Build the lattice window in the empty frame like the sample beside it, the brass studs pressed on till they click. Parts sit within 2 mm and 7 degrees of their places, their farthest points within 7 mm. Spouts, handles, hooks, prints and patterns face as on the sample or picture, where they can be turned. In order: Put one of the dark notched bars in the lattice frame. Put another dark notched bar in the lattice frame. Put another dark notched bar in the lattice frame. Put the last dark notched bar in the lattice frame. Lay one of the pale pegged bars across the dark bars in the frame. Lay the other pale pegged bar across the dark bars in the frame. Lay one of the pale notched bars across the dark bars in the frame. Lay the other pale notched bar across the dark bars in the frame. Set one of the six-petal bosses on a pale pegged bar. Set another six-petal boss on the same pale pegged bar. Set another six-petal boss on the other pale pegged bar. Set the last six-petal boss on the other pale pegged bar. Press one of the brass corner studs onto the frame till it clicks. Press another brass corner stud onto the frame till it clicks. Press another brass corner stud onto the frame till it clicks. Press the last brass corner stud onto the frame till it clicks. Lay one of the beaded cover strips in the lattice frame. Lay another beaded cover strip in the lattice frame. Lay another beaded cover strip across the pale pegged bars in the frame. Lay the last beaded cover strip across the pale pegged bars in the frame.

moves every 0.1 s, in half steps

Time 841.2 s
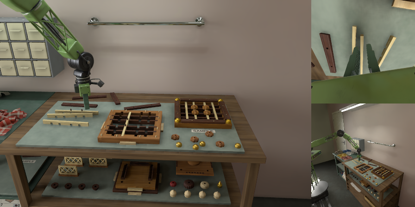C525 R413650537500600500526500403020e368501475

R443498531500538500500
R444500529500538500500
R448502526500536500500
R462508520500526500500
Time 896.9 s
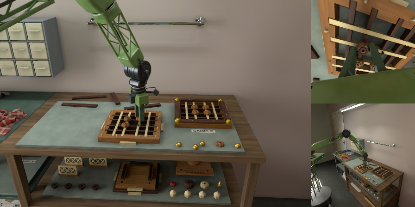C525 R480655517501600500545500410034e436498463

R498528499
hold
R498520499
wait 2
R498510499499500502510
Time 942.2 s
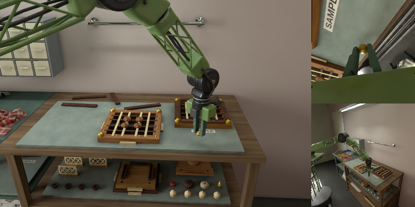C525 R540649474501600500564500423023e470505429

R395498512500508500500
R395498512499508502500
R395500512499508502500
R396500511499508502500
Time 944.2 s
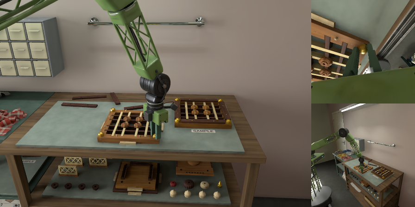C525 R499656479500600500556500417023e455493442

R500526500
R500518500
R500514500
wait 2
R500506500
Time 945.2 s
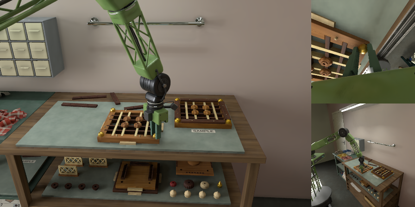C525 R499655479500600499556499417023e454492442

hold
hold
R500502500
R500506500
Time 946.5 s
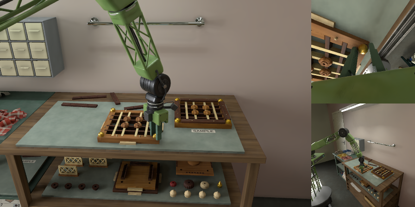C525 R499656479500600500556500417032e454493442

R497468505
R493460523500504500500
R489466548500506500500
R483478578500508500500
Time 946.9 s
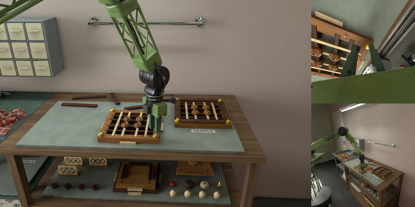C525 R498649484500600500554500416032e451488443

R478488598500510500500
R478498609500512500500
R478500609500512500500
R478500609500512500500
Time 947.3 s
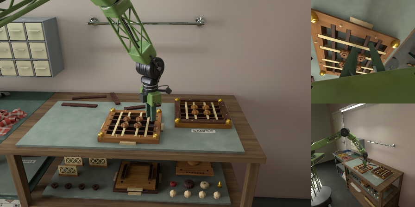C525 R493647506500600499547499412032e443494454

R477502611500512500500
R477500611503514499500
R476500608503512499500
R478500609500512500500
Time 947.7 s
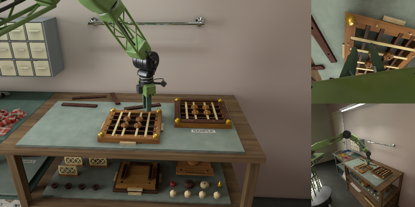C525 R488647530500600500538500408032e436503466

R478502609500512500500
R478502609503512499500
R478502603503512499500
R481516588500510500500
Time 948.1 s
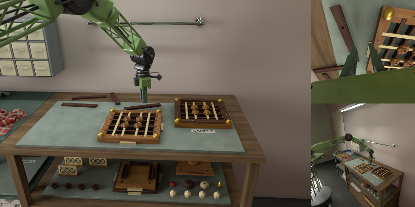C525 R483647553500600500530500404032e429516476

R485534566500508500500
R491540538
R497536516
R500522504
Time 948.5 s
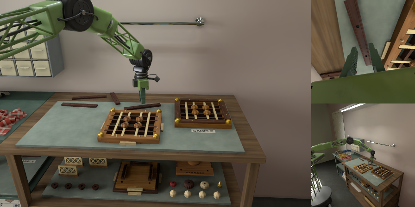C525 R481655562500600499526499403032e427529481

hold
hold
hold
R502512501
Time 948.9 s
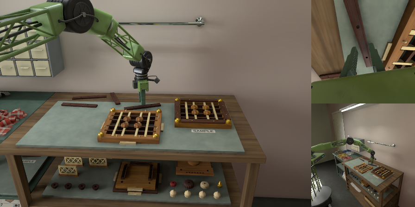C525 R481656562500600500526500404032e427530481

R503522499
R503524499
R500518500
R500516500
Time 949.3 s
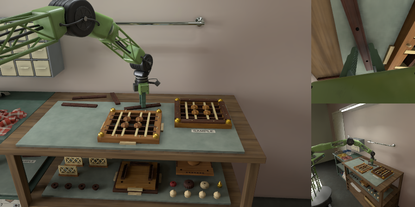C525 R481660562500600500526500404032e428533482

R500516500
R500510500
hold
R500500500501500498469
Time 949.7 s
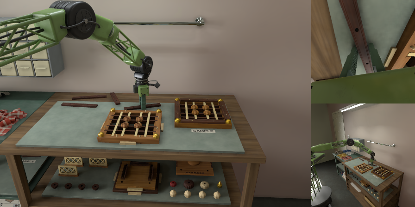C525 R481662562500600500526500404032e428535482

hold
R500500500500500500500
R500500500
hold
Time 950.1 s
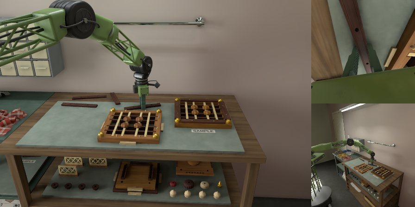C525 R481662562501600500526500403025e428535482

hold
hold
hold
R500482500
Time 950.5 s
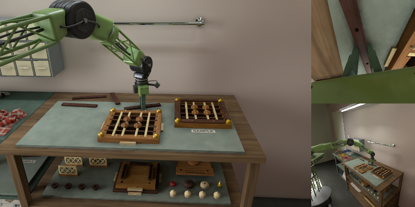C525 R481662562500600500526500403024e428535482

R502462496500498500500
R505444485500490500500
R512440470500480500500
R517450455500472500500
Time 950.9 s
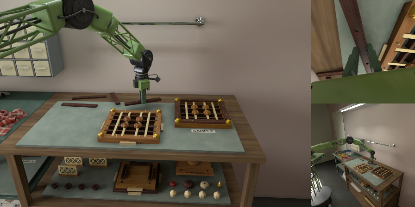C525 R483652559501600500534500406024e428525479

R521468446500466500500
R523486442499462502500
R521492441499462502500
R521496441500462500500
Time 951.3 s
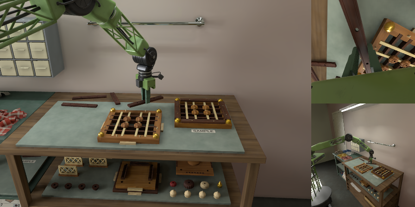C525 R487648547500600500557500418024e433514473

R520498443500462500500
R523500442498462499500
R523500442498462499500
R523498442500462500500
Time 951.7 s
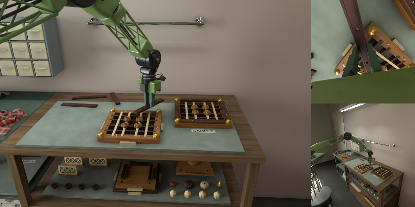C525 R492647535500600500578500438024e437507467

R521500441500464500500
R523500442500464500500
R520498443500462500500
R523500442500462500500
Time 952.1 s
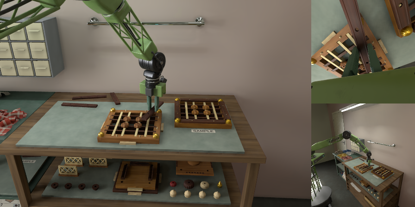C525 R496647522500600501592500462024e442502460

R521502441498462499500
R520504443498464499500
R519506449500468500500
R514516465499478502500
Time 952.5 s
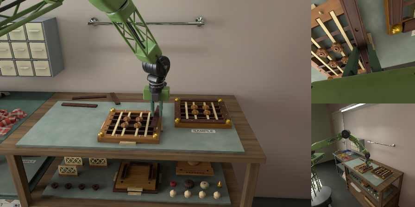C525 R501648510500600501599500488024e446499454

R506524483499488502500
R503520495
R502506496501498498500
hold
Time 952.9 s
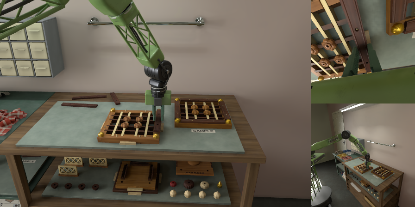C525 R502651508500600501600500493024e448501454

hold
R499506502
R497512501
R498518499
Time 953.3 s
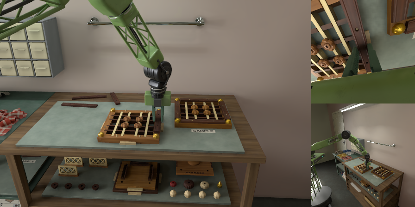C525 R501653508500600501600500493024e448502454

R500520500
R500524500
R500528500
R501524498
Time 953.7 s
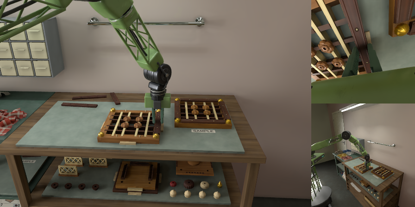C525 R501655508500600501600500493024e449503454

R500520500
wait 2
R500510500499500502510
R500502500499500502508
hold
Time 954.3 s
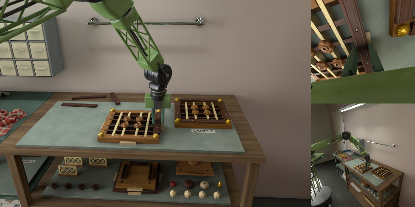C525 R501656508500600501600500493033e449504454

hold
hold
hold
hold
R500498500
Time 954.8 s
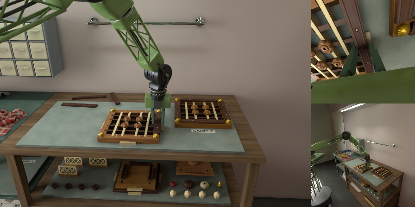C525 R501655508500600501600500493033e449504454

hold
hold
hold
R500484500
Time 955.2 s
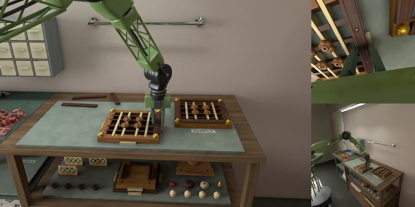C525 R501655508500600501600500493033e449504454

R500466500
R501458498
R501464498
R500478500
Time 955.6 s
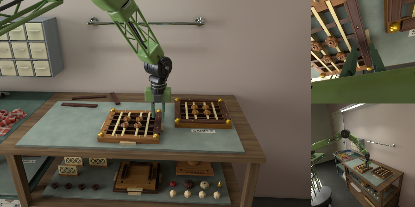C525 R502647508500600501600500493033e447498453

hold
hold
hold
B499500501
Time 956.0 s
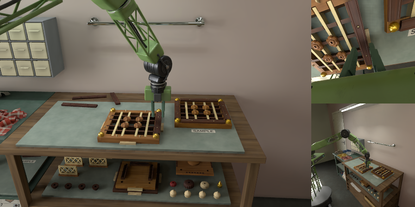C525 R501647508500600501600500493033e447497453

B500499510
B503497527
B506493545
B507491557
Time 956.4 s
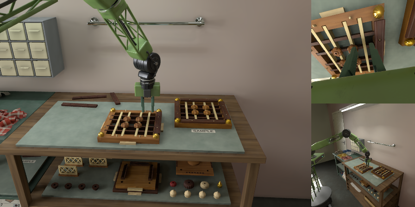C525 R486647523499600501600501503033e439497461

B508490562
B507491560
B505492551
B503494536
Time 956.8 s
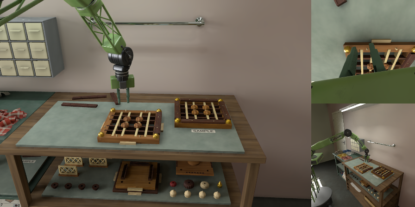C525 R456647547500600500598500519033e420497479

B501497518
hold
hold
hold
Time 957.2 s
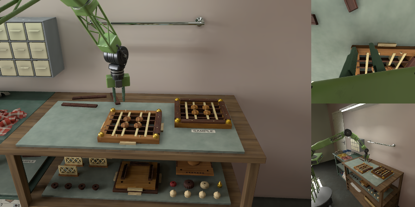C525 R453647549500600500598500521033e416497481

hold
hold
R494500517
R488500539498498499500
R480502566496494500500
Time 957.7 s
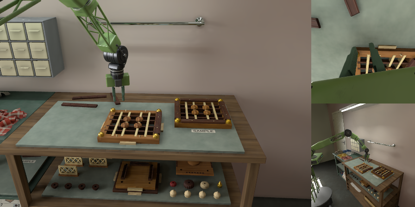C525 R452647553500600500598500521033e414499483

R474502587496492500500
R468502600496492500500
R468502605496494500500
R468504606496494500500
